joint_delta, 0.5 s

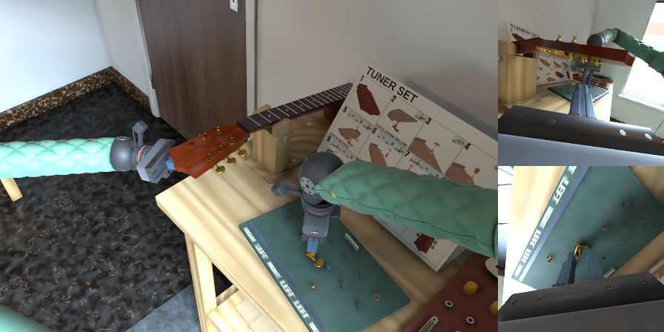R joints 123 38 -128 119 -73 65 142, 663 -140 882, 0 0 -100, 96 27 0, 21. L joints 75 65 -90 111 16 45 -117, 699 185 936, 6 -98 19, -100 -6 0, 0. Torso joints 517. Base. Camera 73 -295 1719, 62 33 -71, 46 -89 -1

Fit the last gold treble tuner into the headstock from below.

R488497495500486490506496 B500500500
